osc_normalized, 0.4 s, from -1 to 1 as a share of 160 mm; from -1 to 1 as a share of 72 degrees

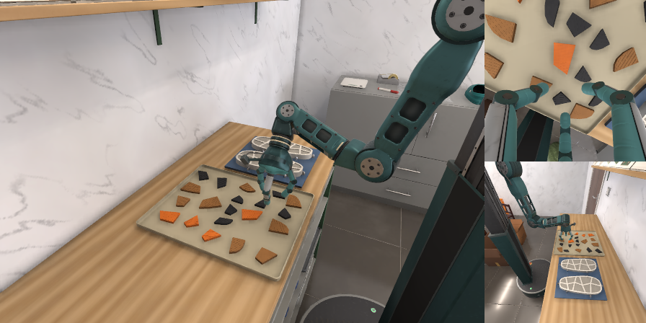R 398 -111 86, 5 1 -100, -30 -95 -2, 62, tips 0 -39 153, 34 20 152, -34 20 153. Base. Camera 416 602 622, 9 -85 -51, -99 -11 1

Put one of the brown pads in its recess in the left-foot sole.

[-0.101, 0.310, -0.179, -0.017, 0.038, 0.132, 0.16, 0.000, 0.000, 0.000, 0.000, 0.000, 0.000, 0.000, 0.000, 0.000, 0.000, 0.000, 0.000]
